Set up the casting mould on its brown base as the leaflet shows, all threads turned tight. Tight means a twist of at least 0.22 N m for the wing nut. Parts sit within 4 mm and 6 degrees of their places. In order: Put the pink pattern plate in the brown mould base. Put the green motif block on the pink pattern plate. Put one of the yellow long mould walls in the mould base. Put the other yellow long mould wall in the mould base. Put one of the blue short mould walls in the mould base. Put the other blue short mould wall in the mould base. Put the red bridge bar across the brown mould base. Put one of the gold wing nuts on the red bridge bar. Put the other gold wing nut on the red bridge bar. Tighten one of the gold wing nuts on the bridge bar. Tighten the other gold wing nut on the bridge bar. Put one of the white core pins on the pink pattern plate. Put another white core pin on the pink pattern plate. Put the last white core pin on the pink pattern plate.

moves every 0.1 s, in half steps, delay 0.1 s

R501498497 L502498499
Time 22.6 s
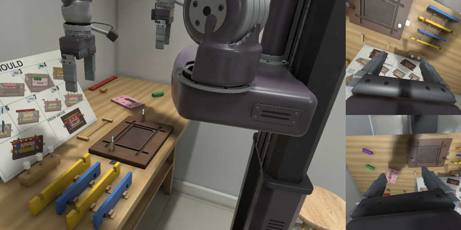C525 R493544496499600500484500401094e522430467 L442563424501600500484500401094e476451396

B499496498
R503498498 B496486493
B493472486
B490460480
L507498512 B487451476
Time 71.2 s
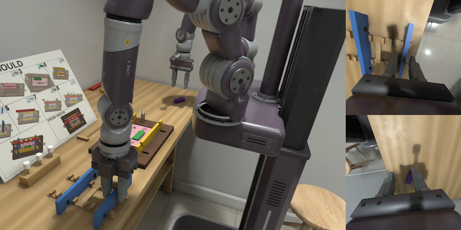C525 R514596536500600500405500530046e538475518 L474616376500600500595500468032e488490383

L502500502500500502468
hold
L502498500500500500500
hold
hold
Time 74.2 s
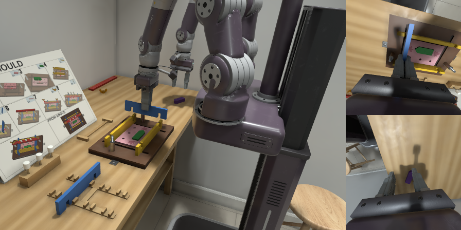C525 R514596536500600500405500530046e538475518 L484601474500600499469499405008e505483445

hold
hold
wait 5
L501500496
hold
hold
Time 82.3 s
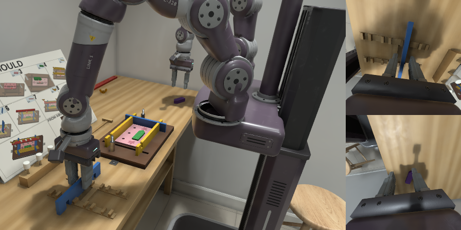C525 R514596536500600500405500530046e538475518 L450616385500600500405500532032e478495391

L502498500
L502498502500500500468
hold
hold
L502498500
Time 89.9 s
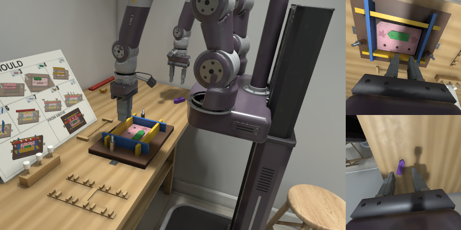C525 R510596559500600500405500530046e533475540 L465600459501600499468500405026e492479446

B529449500
B527453500
B523460500
B518470500
B511482500
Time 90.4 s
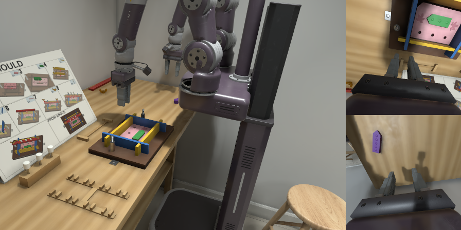C525 R504596586500600500405500530046e528475567 L460600486501600499468499405026e486479473

B505493500
hold
hold
hold
hold
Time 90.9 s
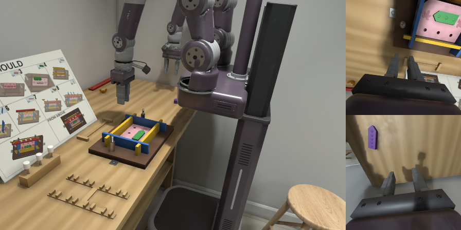C525 R504596587500600500405500530046e527475569 L459600487501600500468500405026e486479475

hold
hold
hold
R484490500 L500486484
R462484503 L500476465
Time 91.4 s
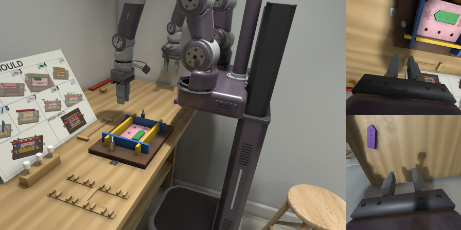C525 R502595588500600500405500530046e527475569 L459599486501600499468500405026e486478474

R437492504 L502482438
R417506507 L505494415
R403514508 L509498404
R399516509 L516498398498500502512
R397514509 L523498396
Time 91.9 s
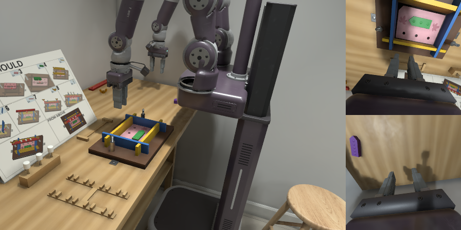C525 R479597590500600500405501530046e513482570 L460597464500600501468501405037e489475461

R397514509 L530496397
R397514509 L534496400
R398516511 L539498401
R396516512503498505500 L545500403
R394516510504498509500 L552498406
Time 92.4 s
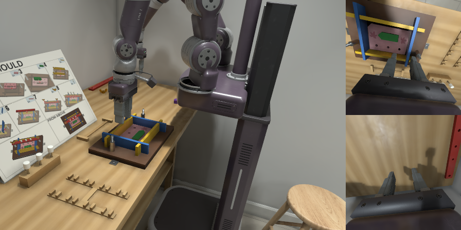C525 R451601593500600500405500530046e497496572 L469597437499600501468501405038e494474445

R394514510506500515500 L557498409
R394514512506500517500 L562498414
R394516512504500519500 L568498419
R398518511504500519500 L572496422
R420526510506500515500 L577496425
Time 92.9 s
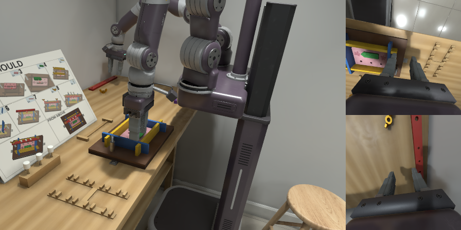C525 R422606595487599505405486529046e486513572 L486596414499600501468501405038e504474433

R448532508505500511500 L582498430
R476528503 L586498435497500497500
R492518502501498506500 L589496442
L583496452
R502500502500500502500 L573498463
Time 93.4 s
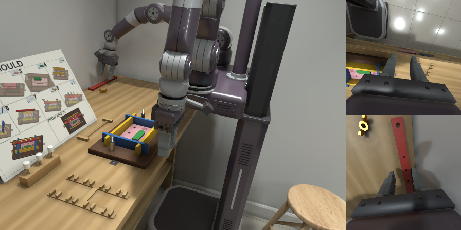C525 R415612596482598506406481528046e482521572 L505596398499600501468501405038e514474426

L556498475
R500500502 L538498485
L519498496
hold
hold
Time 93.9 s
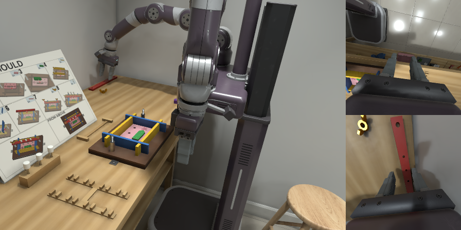C525 R415612596481598507406480529046e482521572 L516595394500600500468500405038e520474423

L502500500
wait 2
R502498502
hold
R502496502
hold
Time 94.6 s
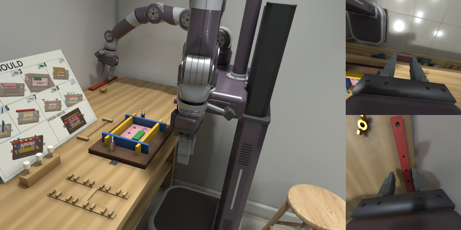C525 R415612596481598507406480529046e482521572 L515596393500600500468500405038e520475423

R502498502
hold
R499504504500500500493
R490510510
R489518513
R492526510
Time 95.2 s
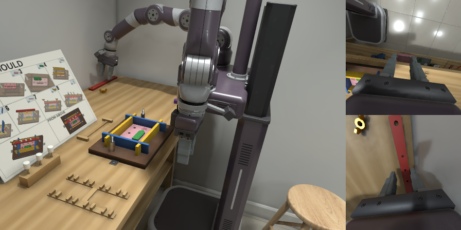C525 R413614598482598507406480529039e481526573 L516596393500600500468500405038e520475423

R495526505
R497524503
R498516500
R500508500
hold
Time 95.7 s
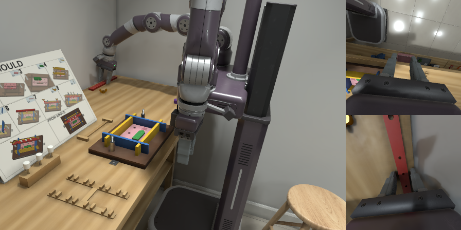C525 R412620599482598507406480529039e480532574 L516596393500600500468500405038e520475423

hold
R502498502500498500461
hold
hold
hold
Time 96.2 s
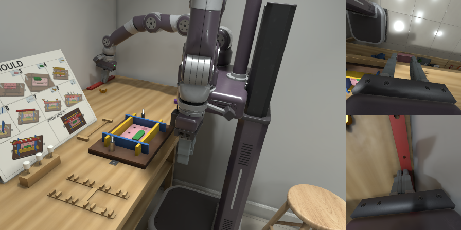C525 R412620599481598507406480528000e480532574 L516596393500600500468500405038e520475423

hold
hold
R502498500
R502496500500502500520
hold
R500494502
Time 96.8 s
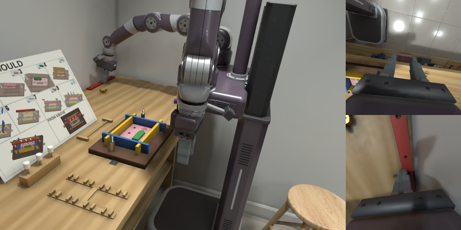C525 R412620599482598507406481529020e480532574 L515596393500600500468500405038e520475423

hold
hold
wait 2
R502502500
R502506500
R502506500
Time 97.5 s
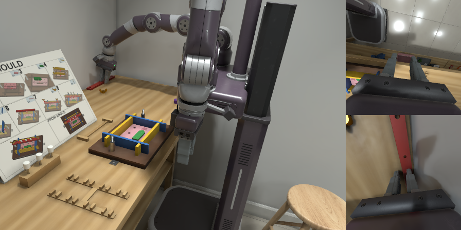C525 R411620599482598507406480529020e480532574 L515596393500600500468500405038e520475423

R502504502
R504504501
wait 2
R504506501
hold
R509506502
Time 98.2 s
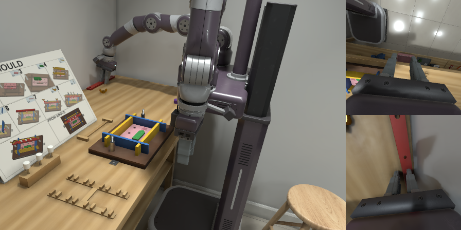C525 R411620599481598507406480529020e480532574 L516596393500600500468500405038e520475423

R517506502
R530506505
R541506507
R551506509
R558506509
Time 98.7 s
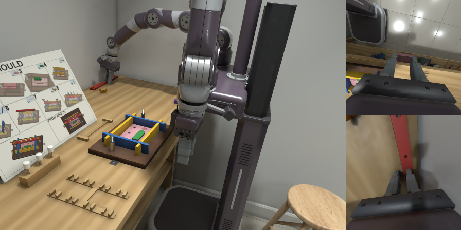C525 R418620600480598507406479529020e483525575 L516596393500600500468500405038e520475423

R558506511
R554506510
R543506507
R528506504
R517506502
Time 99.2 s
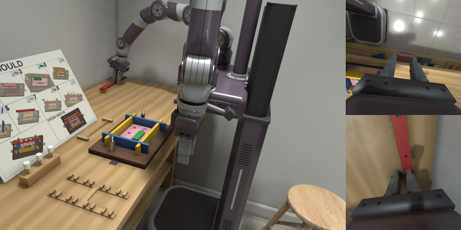C525 R429620602480598507407479529020e487517577 L516596393500600500468500405038e520475423

hold
hold
hold
R504498501
R502488502499498496526
R494482501498498492500
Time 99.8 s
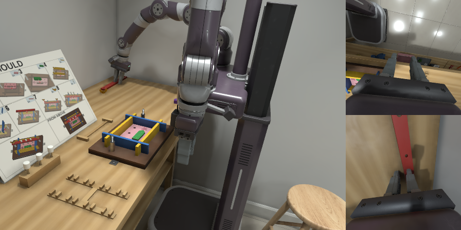C525 R430619603482598506406481528020e488517578 L516596393500600500468500405038e520475423

R488478501497498486500
R486480501494500483500
R488480503494500483500
R495488503
R498496502499500496500
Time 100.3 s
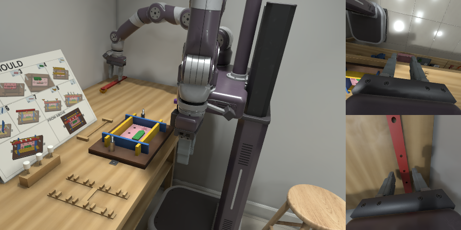C525 R426615603494600502404494528046e484522578 L515596394500600500468500405038e520475423

hold
R502498500
hold
hold
hold
R500514500500500500493
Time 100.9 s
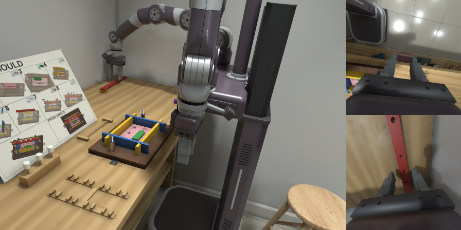C525 R426615603495600502404495528046e484522578 L516596393500600500468500405038e520475423

R500528500
R500530500
R500522502
R500512502
R502504500
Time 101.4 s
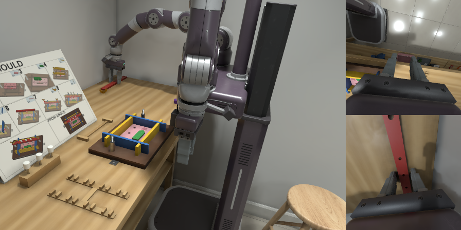C525 R426621603495600502404495528039e483528578 L515596394500600500468500405038e520475423

hold
hold
hold
R502498502500500500461
hold
hold
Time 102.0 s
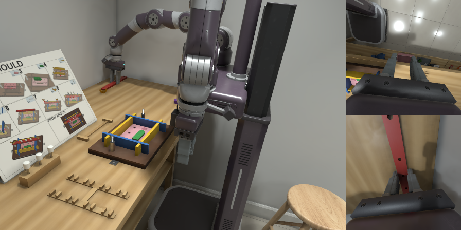C525 R426622603495600502404495528025e483528578 L516596393500600500468500405038e520475423

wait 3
R502484500
R503466497
R510454479
R515450458498500498500
R524462427497500497500
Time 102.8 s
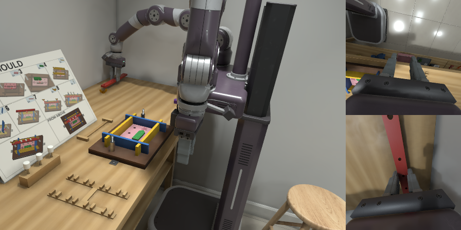C525 R427614600495600502404494528025e485518575 L516596394500600500468500405038e520475423

R531476405497500495500
R535484395499500494500
R535486395497500495500
R535486395497500495500
R535486395
